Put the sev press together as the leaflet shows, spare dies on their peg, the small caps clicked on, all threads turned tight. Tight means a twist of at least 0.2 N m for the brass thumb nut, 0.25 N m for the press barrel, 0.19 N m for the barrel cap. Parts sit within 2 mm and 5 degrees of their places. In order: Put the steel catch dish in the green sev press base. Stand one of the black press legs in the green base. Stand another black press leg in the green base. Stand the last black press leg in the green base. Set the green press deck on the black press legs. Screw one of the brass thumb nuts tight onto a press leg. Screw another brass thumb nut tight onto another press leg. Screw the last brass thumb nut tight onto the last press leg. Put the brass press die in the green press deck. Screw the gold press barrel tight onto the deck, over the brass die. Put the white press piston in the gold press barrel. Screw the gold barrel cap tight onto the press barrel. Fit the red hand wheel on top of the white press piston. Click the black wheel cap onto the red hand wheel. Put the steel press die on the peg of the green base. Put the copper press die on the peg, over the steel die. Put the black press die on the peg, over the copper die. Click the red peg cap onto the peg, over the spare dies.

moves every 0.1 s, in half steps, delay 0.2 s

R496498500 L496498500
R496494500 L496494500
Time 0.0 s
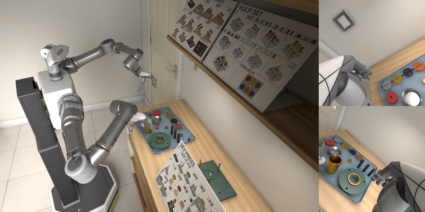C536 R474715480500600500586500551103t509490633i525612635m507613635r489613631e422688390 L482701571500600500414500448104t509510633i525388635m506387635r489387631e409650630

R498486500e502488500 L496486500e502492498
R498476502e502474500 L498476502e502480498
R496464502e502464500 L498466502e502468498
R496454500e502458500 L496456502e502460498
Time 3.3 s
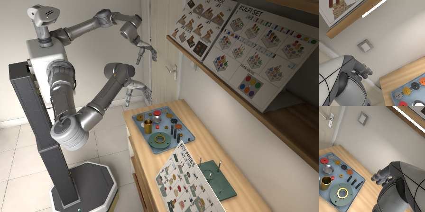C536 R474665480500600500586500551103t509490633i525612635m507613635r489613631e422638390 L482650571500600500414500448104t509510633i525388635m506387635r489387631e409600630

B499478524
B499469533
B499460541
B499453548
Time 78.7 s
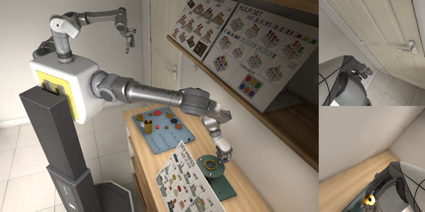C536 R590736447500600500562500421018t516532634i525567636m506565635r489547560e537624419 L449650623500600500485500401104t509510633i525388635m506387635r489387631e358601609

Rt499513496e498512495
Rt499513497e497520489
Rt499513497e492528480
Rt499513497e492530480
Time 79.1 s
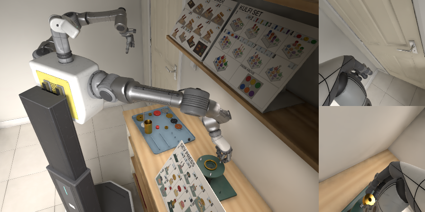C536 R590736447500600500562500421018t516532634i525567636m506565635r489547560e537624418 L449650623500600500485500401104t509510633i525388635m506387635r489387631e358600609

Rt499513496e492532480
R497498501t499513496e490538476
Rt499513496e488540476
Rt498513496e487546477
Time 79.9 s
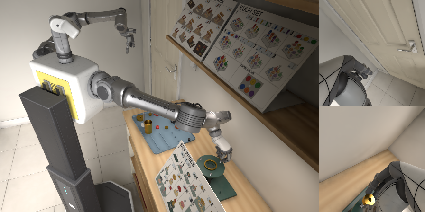C536 R590736448500600500562500421018t516532634i525567636m506565635r489547560e532637409 L449650623500600500485500401104t509510633i525388635m506387635r489387631e358601609

Rt498513496i499492497
Rt498513496
Rt498513496
R496498500t498513496
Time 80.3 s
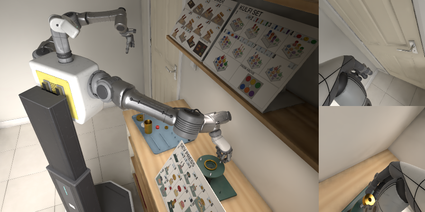C536 R590736447500600500561500421018t515532634i526567635m507565635r489547560e531640407 L449650623500600500485500401104t509510633i525388635m506387635r489387631e358600609

R494504499t498513497
R494510499t498513497
R496514500t498513497
R498518499t498513496m500496498
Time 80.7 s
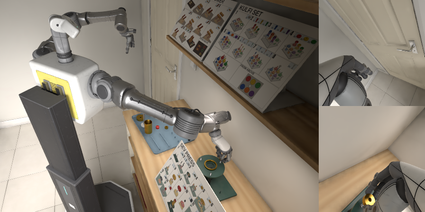C536 R590737447500600500562500421018t515532634i526567635m507565635r489547560e531640407 L449650623500600500485500401104t509510633i525388635m506387635r489387631e358600609

R498520499t498513496
R496516498t498513497
R497508501t498513497
Rt498513497
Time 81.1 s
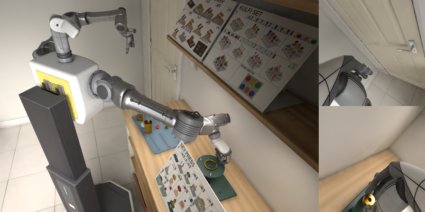C536 R590741447500600500562500421018t515532634i526567635m507565635r489547560e530644407 L449650623500600500485500401104t509510633i525388635m506387635r489387631e358600609

R497496501t498513496
Rt498513496
Rt498508498i499495499m500497499
R497496501500498500500t500501500i500499500m500499500
R497496501500494500500t500499500i500501500m500501500
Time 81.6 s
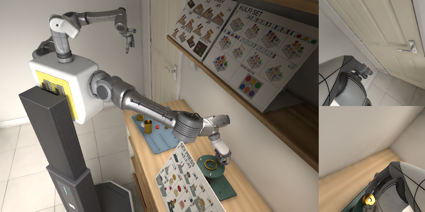C536 R590742447500600500561500421018t515532634i526567635m507566635r489547560e530645407 L449650623500600500485500401104t509510633i525388635m506387635r489387631e358600609

R497496501500492500500
R498496499500478500500t500499500m500501500
R500496500500446500500t500499500i500501500m500501500e492468480
R498494499500418500500t499497500i500503500m500503500
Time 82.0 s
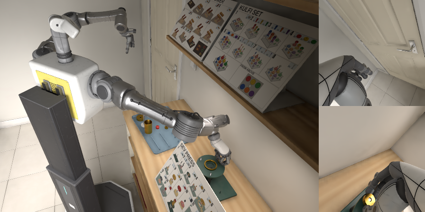C536 R590742447500600500565500424021t515530634i526569635m507567635r489547560e530644407 L449650623500600500485500401104t509510633i525388635m506387635r489387631e358600609

R496494498501406498500t500497500i500503500m500503499
R495494497503404499500
R496496498502404501500m500501500
R496498498502414501500t500501500m500501501r500498505
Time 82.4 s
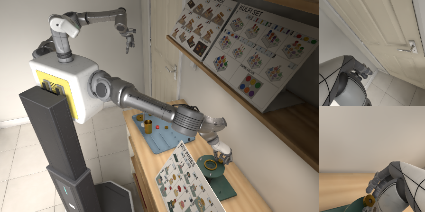C536 R590742448500600499596500471027t515527634i526571635m507570635r489547560e529634403 L449650623500600500485500401104t509510633i525388635m506387635r489387631e358600609

R496498498503440499500i500501500m500501501r500497507
R496498498503462499500m500501500r500497507
R496498498502470501500r500499505
R496498498500472500500r500500503
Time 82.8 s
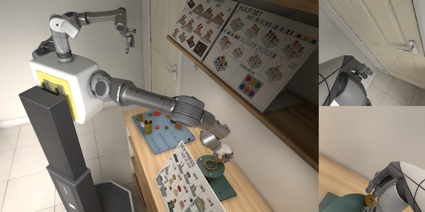C536 R590742448500600500597500523028t515528634i526572635m507572636r489544566e529623403 L449650623500600500485500401104t509510633i525388635m506387635r489387631e358600609

R496498498500474500500
R494500499500472500500
R497496496501478498500
hold
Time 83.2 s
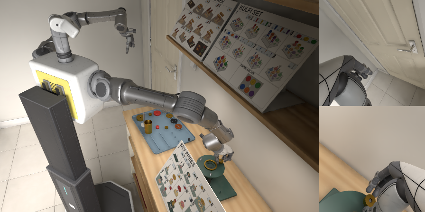C536 R590742448500600499591501542028t515528634i526572635m507572635r489544570e530620406 L449650623500600500485500401104t509510633i525388635m506387635r489387631e358600609

Rt500501500
R492498498t500502500
hold
hold
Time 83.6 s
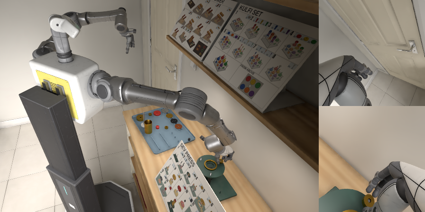C536 R591742447500600500588500548028t515528634i526572635m507572635r489544570e532619409 L449650623500600500485500401104t509510633i525388635m506387635r489387631e358600609

R493498501500502500500i499499500m500499500r500500502
R494498499500504500500i499495500m500495500
R494498499500504500500r500500501
R494498499500504500500i500495500m500495500
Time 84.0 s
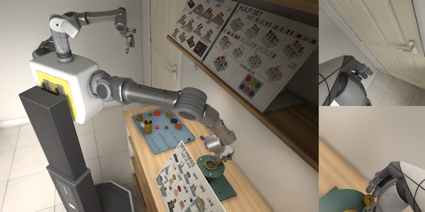C536 R590742448500600500588500548027t515528635i526572635m507572635r489544571e532619409 L449650623500600500485500401104t509510633i525388635m506387635r489387631e358600609

R493498501500506500500i500495500m500495500
R493498501500508500500m500495500
R491498500500520500500i500495500m500495500
R492498498500536500500t501507499i500498499m500498499
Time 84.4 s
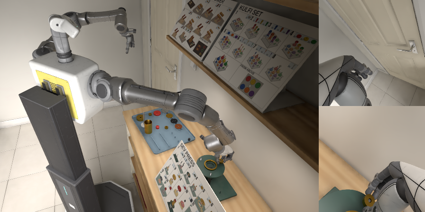C536 R590742448500600500590501544021t515528635i525566636m507565635r489544571e531619408 L449650623500600500485500401104t509510633i525388635m506387635r489387631e358600609

R493498496501544498500t502516496i499495498m500495497r500500497
R495498497501546498500t502523493i498492496m499490494
R496496500498562499500t502522493i498490496m499488494r500500497
R497496501498582499500t502519494i498491497m499489495r500500497
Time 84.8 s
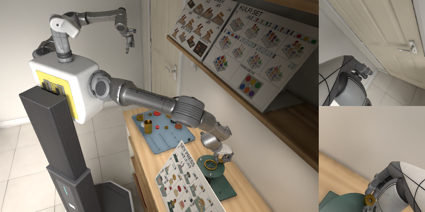C536 R590742448500600500598500522019t515530634i526565635m507566636r489544570e528623403 L449650623500600500485500401104t509510633i525388635m506387635r489387631e358600609

R496496500500594500500t502520494i498490497r500500497
R496496500500598500500t502521494m499489495r500500497e503584511
R496496500498598499500t502521494r500500497
R496496500498598499500t502521494r500501497
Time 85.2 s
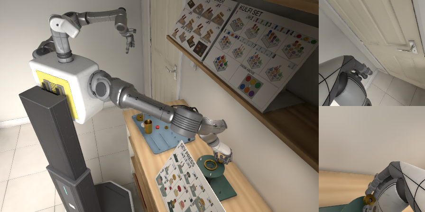C536 R590742447500600501594500465018t515531634i525565635m507566635r489544566e527633401 L449650623500600500485500401104t509510633i525388635m506387635r489387631e358600609

R496496500497598501500t501521493r500501497
R496496500499600502500t501521493
R496496500500598500500t501521493r500501498e515574565
R496496500500596500500t501520494m500488495
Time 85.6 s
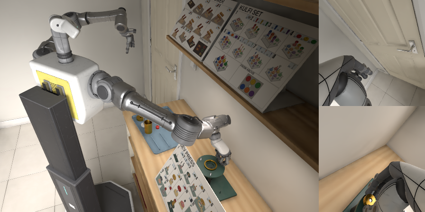C536 R590742447500600500549500413018t515531634i525565635m506566635r489545562e529649407 L449650623500600500485500401104t509510633i525388635m506387635r489387631e358600609

R495496502499570502500t501520494r500501499
R495496502499534502500t501520494r499501499
Rt501520493
Rt501520493
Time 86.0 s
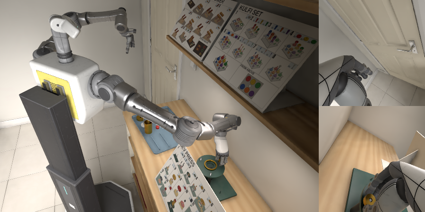C536 R590742447499600500494500400018t515531634i525565635m506566635r489546561e532660418 L450650623500600500485500401104t509510633i525388635m506387635r489387631e358600609

Rt500518494m500489495
R496496503500496500500t500508498i499496499m500495498
Rt500500501i500501500m499500500
R496494503501494498500t500499500m500501500
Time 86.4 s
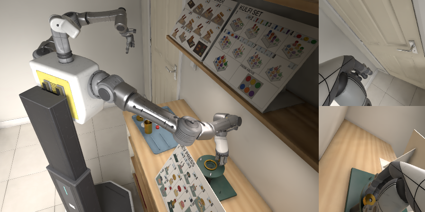C536 R590742447499600500492500400018t515531634i525565635m506566635r488546560e532661419 L449650623500600500485500401104t509510633i525388635m506387635r489387631e358600609

R497496501501490498500
R498496499500464500500t500499500i500500499m500500499
R498494499500430500500t500498500i500501500m500501500e490466459
R498494499500406500500t499496500i499503500m500504500
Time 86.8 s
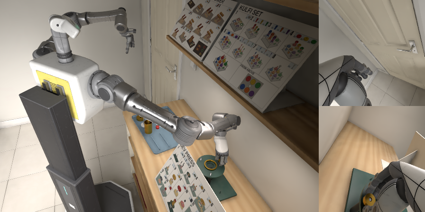C536 R590742448500600500499500400022t515530634i526568636m506568636r488546560e532660418 L449650623500600500485500401104t509510633i525388635m506387635r489387631e358600609

R496492498502400501500t500497500i499503500m500504500
R496494498502400501500t500499500
R496496498503400499500t500502500i500502500m500502500r501498505e484428453
R498496499503400499500i501501500r501499506
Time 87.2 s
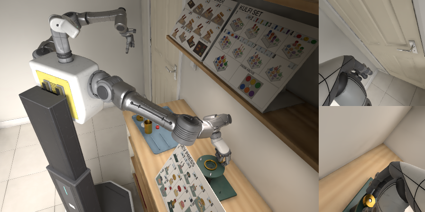C536 R590742447499600499560500420029t515526634i525571636m506572636r488546560e530650408 L449650623500600500485500401104t509510633i525388635m506387635r489387631e358600609

R498496499503400499500r500499506
R498498499503400499500r500499506
R496500498502402501500r500499505
R496498498503422499500r500499504
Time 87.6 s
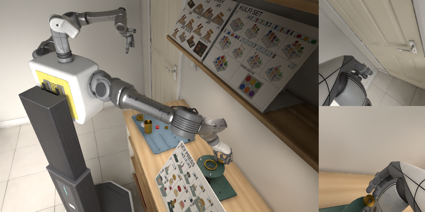C536 R590742448500600499598500478028t515528634i526572636m506573636r489545566e527634401 L449650623500600500485500401104t509510633i525388635m506387635r489387631e358600609

R499496497503452499500
R499498497503474499500
R499498497501482498500
R496498498500482500500
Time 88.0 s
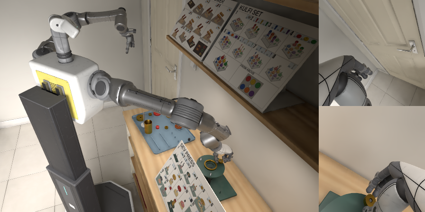C536 R590742448500600499597501526028t515529634i526572636m506573636r489544571e528624402 L449650623500600500485500401104t509510633i525388635m506387635r489387631e358600609

R496496498500480500500
R496496500502480501500
R494500499502480501500
R496498500501480498500
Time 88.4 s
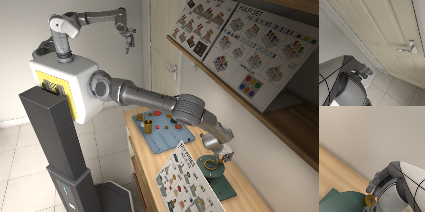C536 R590742448500600499592501539028t515529634i526572636m506573636r489543571e529622404 L449650623500600500485500401104t509510633i525388635m506387635r489387631e358600609

R496496498501482498500
R495496497500486500500
hold
Rt500502500
